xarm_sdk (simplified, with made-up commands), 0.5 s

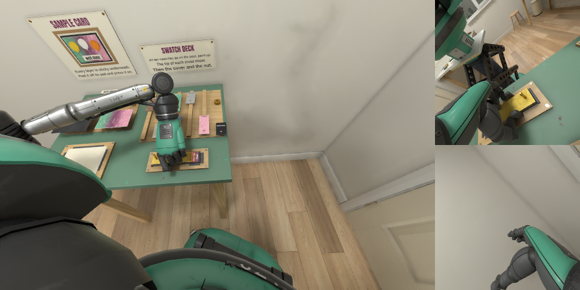R 502 -129 1256, 63 78 -4, 78 -62 11, 96, tips 15 -12 123, 21 106 124, 4 106 125, -13 107 122, -28 104 102. L 307 280 817, 0 2 -100, 90 43 1, 24, tips 17 -20 107, 17 -74 108, 6 -44 72, -10 -40 63, -22 -40 56. Base. Head 23 47. Camera 144 31 1244, 50 26 -82, 38 -92 -7
right.set_servo_cartesian([501.9, -129.3, 1255.5, 110.2, -83.3, 120.9])
right.set_gripper_position(850)
right.move_thumb(14.9, -12.0, 123.1)
right.move_index(21.1, 105.7, 124.2)
right.move_middle(3.9, 106.4, 125.3)
right.move_ring(-12.6, 106.7, 121.6)
right.move_little(-28.1, 104.4, 102.2)
left.set_servo_cartesian([307.4, 280.4, 817.4, 179.5, -1.2, 115.4])
left.set_gripper_position(210)
left.move_thumb(16.8, -20.0, 106.9)
left.move_index(17.0, -73.8, 108.0)
left.move_middle(6.1, -43.5, 71.8)
left.move_ring(-10.0, -39.9, 62.8)
left.move_little(-22.0, -39.6, 55.8)
base.move(0.0, 0.0, 0.0)
head.move(22.7, 46.7)

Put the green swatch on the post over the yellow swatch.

right.set_servo_cartesian([501.8, -129.2, 1255.6, 110.1, -83.3, 121.0])
right.move_index(21.1, 105.6, 124.2)
left.set_servo_cartesian([312.0, 283.5, 854.1, 179.5, -1.3, 116.4])
left.set_gripper_position(209)
left.move_thumb(16.7, -19.9, 106.9)
left.move_index(16.0, -73.8, 108.0)
left.move_middle(6.1, -43.5, 73.8)
left.move_ring(-10.1, -40.2, 66.0)
left.move_little(-21.4, -39.5, 59.1)
base.move(-0.1, -0.1, 0.0)
